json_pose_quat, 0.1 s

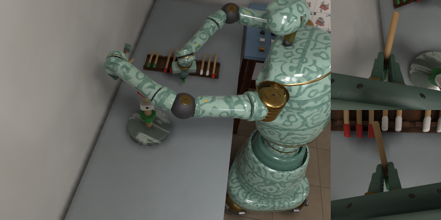R 555 17 76, 17 -28 -95, -85 -52 1, 10. L 723 293 268, 34 -50 -80, -90 6 -42, 10. Base. Camera 85 1087 1232, 30 -56 -77, -89 -46 -1
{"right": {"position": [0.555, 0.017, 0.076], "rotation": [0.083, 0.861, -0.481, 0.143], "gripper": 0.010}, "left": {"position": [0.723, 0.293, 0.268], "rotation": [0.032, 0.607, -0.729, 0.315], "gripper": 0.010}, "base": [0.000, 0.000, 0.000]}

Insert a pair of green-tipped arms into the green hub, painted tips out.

{"right": {"rotation": [0.082, 0.861, -0.481, 0.144], "gripper": 0.000}, "left": {"position": [0.722, 0.293, 0.269], "gripper": 0.000}, "base": [0.000, 0.001, 0.111]}
